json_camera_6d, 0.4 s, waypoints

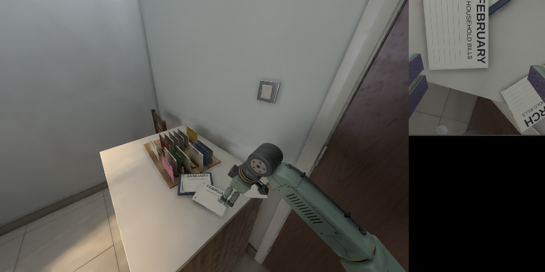R 102 211 544, -23 61 76, 51 -58 63, 114. Base. Camera 552, 0 -87 -50
{"arm": {"position": [0.102, 0.211, 0.544], "rotation": [-0.826, -0.536, 0.176, 0.514, -0.584, 0.628], "gripper": 0.114}, "base": [0.000, 0.000, 0.000]}

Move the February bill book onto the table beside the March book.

{"arm": {"position": [0.072, 0.212, 0.545], "rotation": [-0.865, -0.342, 0.367, 0.498, -0.499, 0.710], "gripper": 0.114}, "base": [0.000, 0.000, 0.000]}
